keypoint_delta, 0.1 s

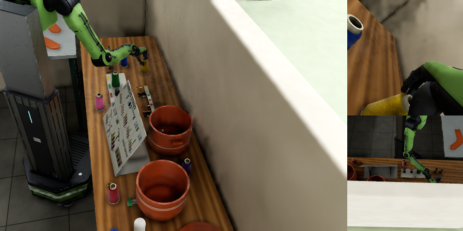R -85 1222 1813, 41 91 9, 25 -21 95, 52, tips 15 13 125, 24 80 125, 7 80 125, -10 40 66. Camera 1316, 6 69 72, 100 -9 0

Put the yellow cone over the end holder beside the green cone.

R500508499502498507497502493t500504500i500495500m500495500r500500500
